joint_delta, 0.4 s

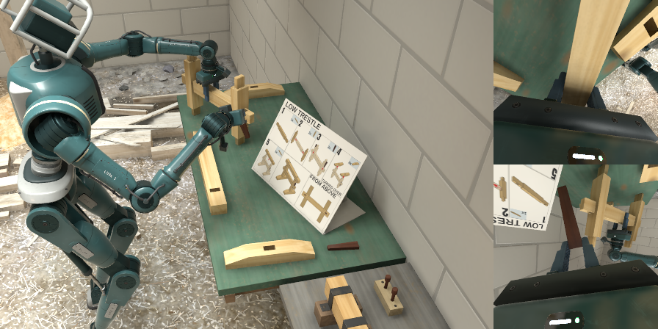R joints 40 13 -19 93 61 -65 -50, 600 -38 282, 51 78 -36, -85 41 -33, 24. L joints 74 44 -75 68 78 -89 141, 563 340 143, 0 1 -100, -87 -48 0, 36. Torso joints 404. Base. Camera 317 -1494 1220, 17 77 -61, 98 -21 0

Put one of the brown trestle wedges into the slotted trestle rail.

R460335507488246617785476 L498501500500502501500464
